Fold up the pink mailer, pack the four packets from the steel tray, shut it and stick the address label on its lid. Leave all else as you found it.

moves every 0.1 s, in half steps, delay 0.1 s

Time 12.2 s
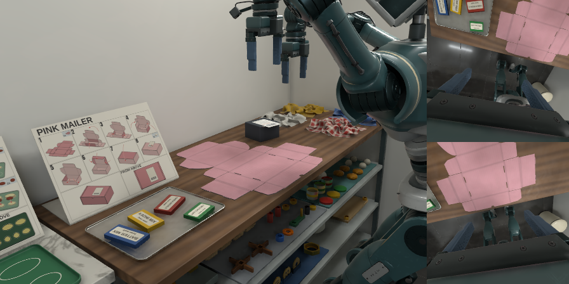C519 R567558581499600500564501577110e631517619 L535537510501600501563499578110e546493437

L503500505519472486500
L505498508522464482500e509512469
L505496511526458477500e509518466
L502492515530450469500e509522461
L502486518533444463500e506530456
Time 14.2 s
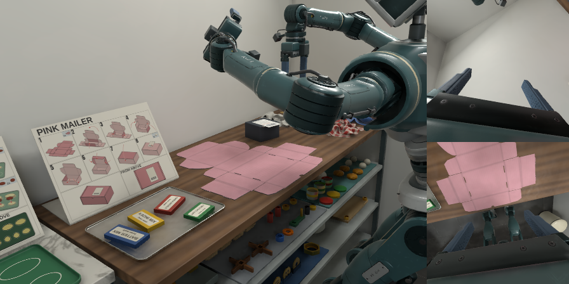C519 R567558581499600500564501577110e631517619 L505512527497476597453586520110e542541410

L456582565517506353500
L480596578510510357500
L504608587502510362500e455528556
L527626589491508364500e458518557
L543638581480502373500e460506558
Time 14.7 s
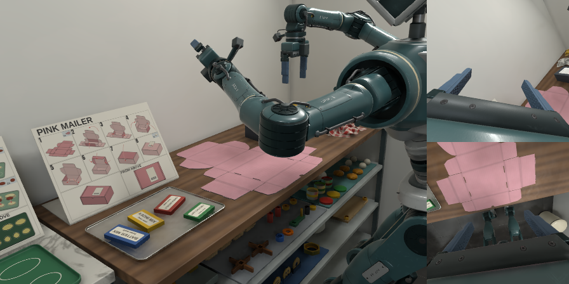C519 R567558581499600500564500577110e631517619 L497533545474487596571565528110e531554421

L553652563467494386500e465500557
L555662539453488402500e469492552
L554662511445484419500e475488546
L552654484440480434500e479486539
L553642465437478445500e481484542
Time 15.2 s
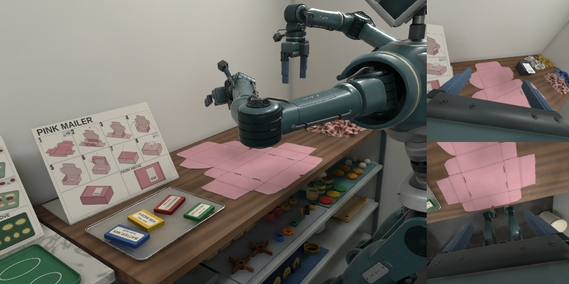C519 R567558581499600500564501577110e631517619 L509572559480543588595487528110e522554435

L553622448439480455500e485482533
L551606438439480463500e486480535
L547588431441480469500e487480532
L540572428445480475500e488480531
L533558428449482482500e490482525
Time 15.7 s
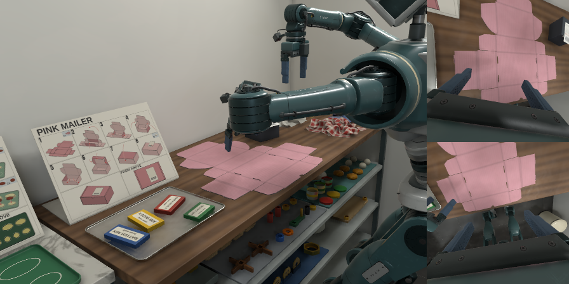C519 R567558581499600500564501577110e631517619 L522603546492587549578475557110e518549444

Re500498500 L527542434456486485500e493482523
L522530437460486489500e496484519
L516520446465488493500e496488517
L513514457472492496500e496488517
L509510466479494497500e497488511
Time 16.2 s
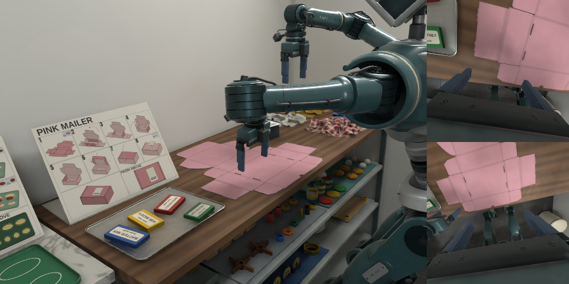C519 R567558581499600500564501577110e631517619 L528613528499599511567492574110e517545449

L507504477486494497500
L502502487493498500500
hold
L500500500500500500500
hold
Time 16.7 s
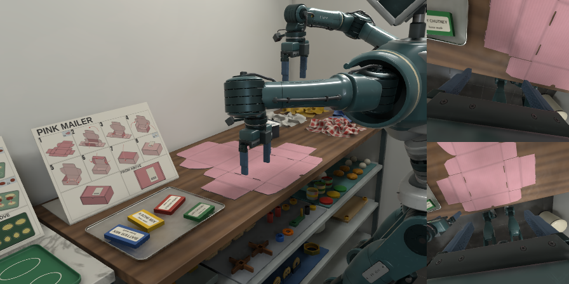C519 R567558581499600500564501577110e631516619 L530615523500600500564500577110e516543451

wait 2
R500502496497502499500
R500504488493506500500
R499506479487510501500
R495506470480514503500e508506505
R496508460473520502500e510504505
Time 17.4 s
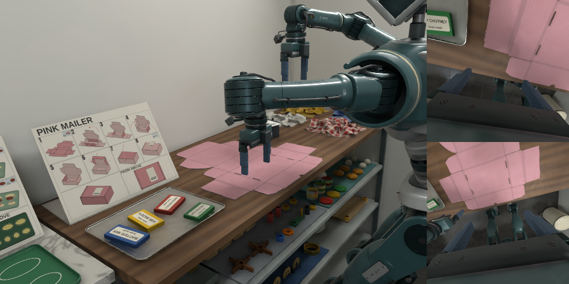C519 R567559578499600493568506573110e631517620 L530615523500600500564500577110e516543451

R495506451465526501500e511506507
R495502442458532498500e512510511 L500500500
R491496437453540496500e512512511
R490488431446546493500e515514512
R486478429440552488500e518516514
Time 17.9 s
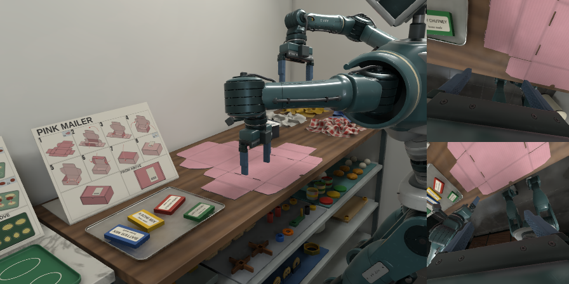C519 R566559563493592461585526546110e634519622 L530615523500600500564500577110e516544451

R481466432435556482500e516516514
R475454438429562473500e518516514
R467444450424566465500e521520515
R457436465418570459500e521522515
R448432485416572451500e524520516
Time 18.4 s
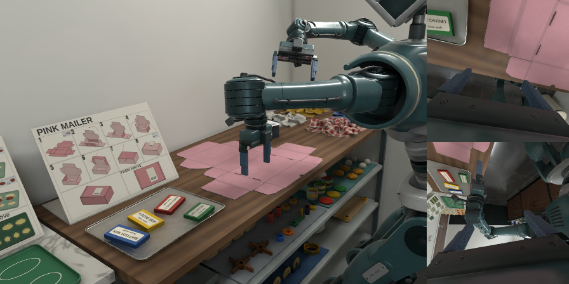C519 R559548548477557421597511480110e638523625 L530615523500600500564500577110e516544451

R440434506410576443500e527522516
R433442532407576438500e527524516
R428456562401578432500e528524515
R429476587399576429500e530522514
R432502606395576426500e529524513
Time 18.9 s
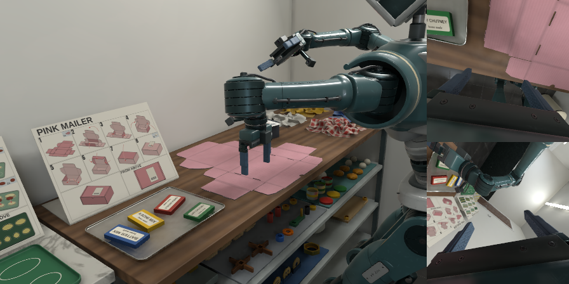C519 R543534555437511423550430449110e645528629 L530615523500600500564500577110e516544451

R443528620396576428500
R456560631395576426500
R476588635395578426500
R500612629399578429500
R525628619405578430500e530512507
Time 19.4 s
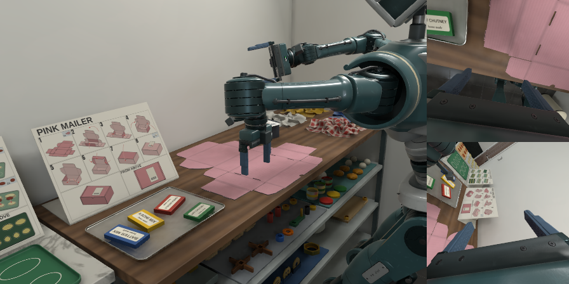C519 R531548588405515472477407529110e652534632 L530615523500600500564500577110e516544451

R548640604411578433500e526510505
R570644586419578435500e526512505
R592646565424578434500e526516505
R607636547432576436500e520512502
R618624528443574439500
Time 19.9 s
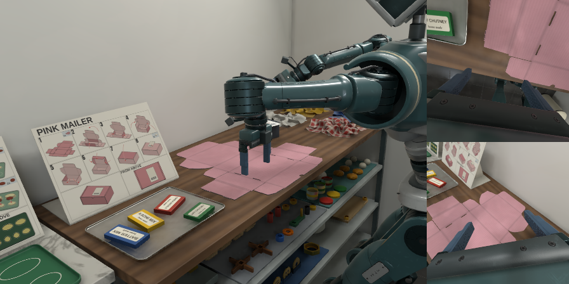C519 R548584610422563507487473595110e660539633 L530615523500600500564500577110e516544451

R622606514452568442500
R621588502459562445500
R618572493466554448500
R606554486473546453500
R598542484480542456500
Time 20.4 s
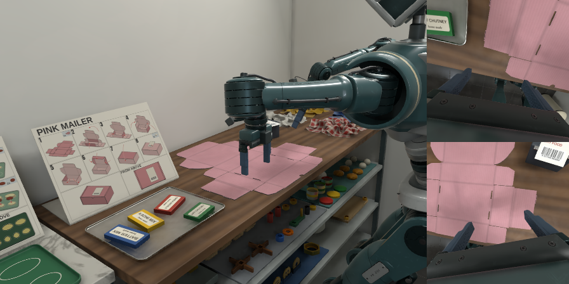C519 R579608612467594508538505592110e666542634 L530615523500600500564500577110e516544451

R585530482483536461500
R570520484487528468500
R552512489492520476500
R537508491494514483500
R520504495496506490500
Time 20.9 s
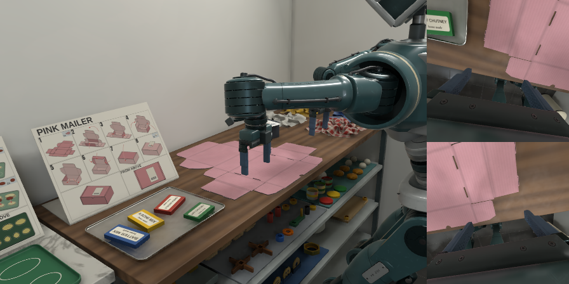C519 R598614608497600501563501578110e669543634 L530615523500600500564500577110e516544451

hold
R502500499
R500500500500500500500
hold
R495502503500500500460 L496502505500500500460
R472510522501500502460 L475510525501500502460
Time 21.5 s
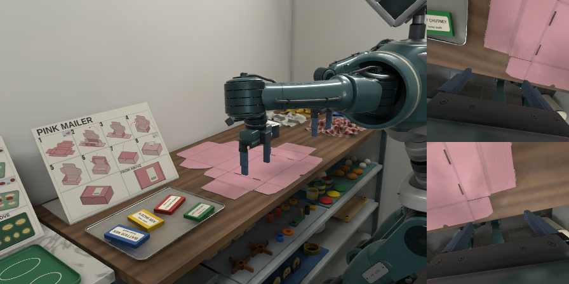C519 R600615608500600500564500577110e669544634 L530615523500600500564500577110e516544451

R446518543503500505460 L451520547503500505460
R432524557506500506460e455504500 L437526558503500505460e491506553
R432524557506500506460e451504497 L435524559506500506460e492504552
R433524558506500506460e451510497 L435524559506500506460
R434526557504502507460e450516496 L435526559506500506460
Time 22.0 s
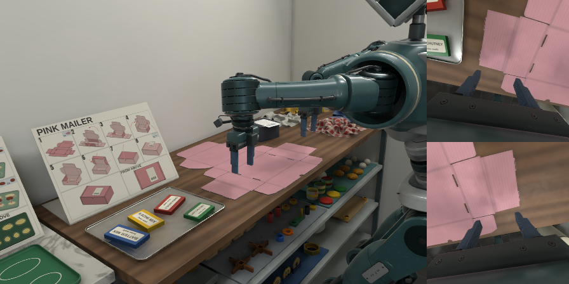C519 R588619618497600503564500577068e660545634 L518619534497600503564500577068e515545460

R435526555504502507460e452512495 L437528558504500507460
R436528552506500506460 L441530556504502507460
R441530549505500504460 L445530551503502505460
R444532547 L447530547
R449534543 L450534545
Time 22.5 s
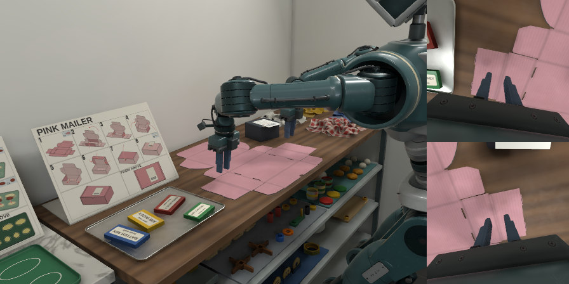C519 R571626632493600506565500576023e647549632 L502626549492600506565500576023e514550474

R450534541 L454536543
R452534540 L454536540
R454534536 L457536536
R472532522 L473532524
R489528509 L489528509500500500500
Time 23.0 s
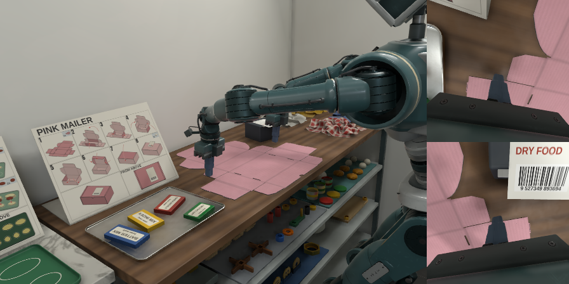C519 R558635642493600506565500576000e633557626 L490635560492599506565500576000e518557489

R499524503 L498524501
R500524500 L502524499
R500516500 L500518500
hold
hold
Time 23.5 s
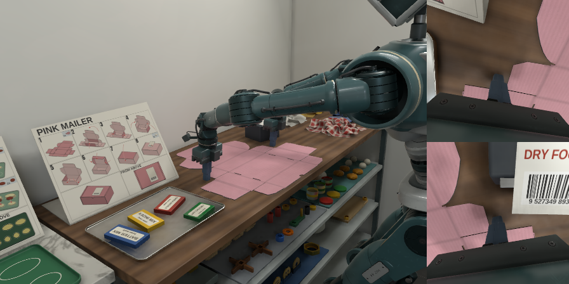C519 R557640643492599507565500576000e630561624 L488639561492599507564500576000e519561492

R491510494 L503516508
R484508486e489496493 L506514513
R476506480 L508510521
R475502478 L511508529
R484502486 L511506529
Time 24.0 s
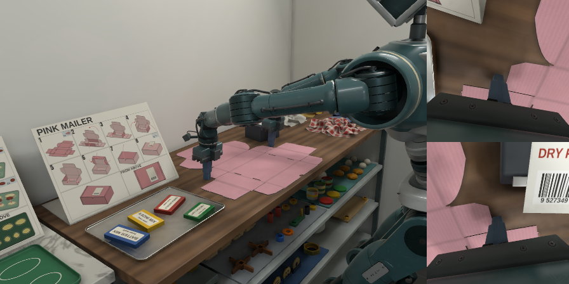C519 R555640641493599508565499576000e628560623 L489639563492600505565501576000e520561494

R494500494 L510504524
R494488494494500506500
R491474494487500510500
R488462489482500516500 L507504512
R485462483478500518500 L504504507e499496498
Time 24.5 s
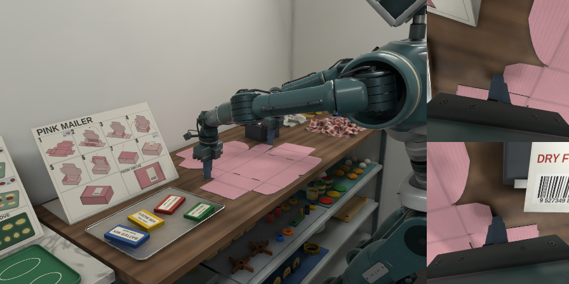C519 R554637641489599503565504576000e629559624 L489639565491599505564502577000e521561496

R481464477476500522500 L503504505
R476468473476498522500
R472472466480498517500
R470478462484500512500
R466484460492500505500e484492493
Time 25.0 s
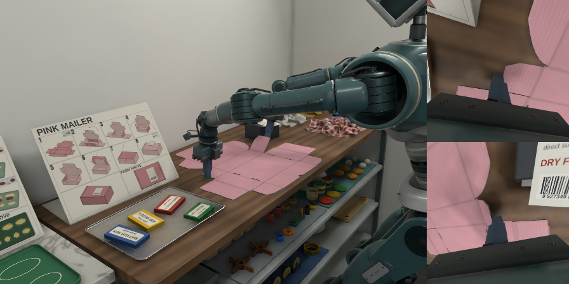C519 R549628635474596486562527573000e635559627 L489639565492599506564501577000e520561496

R468486463500500500500
R464492461505500497500
R466502460506500494500
R466516460509500492500
R468526463514500489500
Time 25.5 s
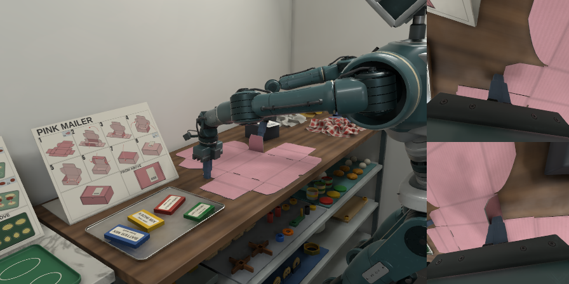C519 R541626625476596487563526573000e628557624 L489639565492599506564501576000e520561496

R471536469518500484500
R477542474520500483500
R483550480520500483500
R490550487518500484500 L505504504
R494534494513500490500 L509504511
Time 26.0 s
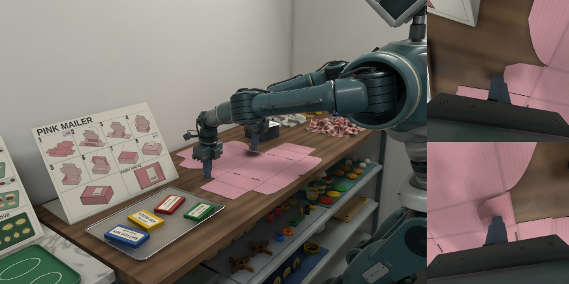C519 R535636618489599503565504576000e614560613 L489639565492599506564501576000e520561496

L515504517
hold
L515502517
L510490513507502493500
L509476511514502489500
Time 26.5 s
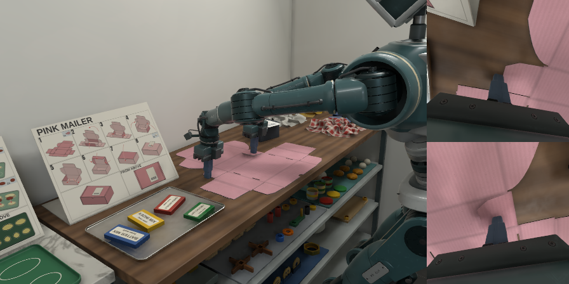C519 R534638618493599508565499576000e610561609 L489639566491599505564502577000e521561497

L510464513518502484500
L513462518522500482500
L519464523525500480500
L522468528525500480500
L528474534520502483500
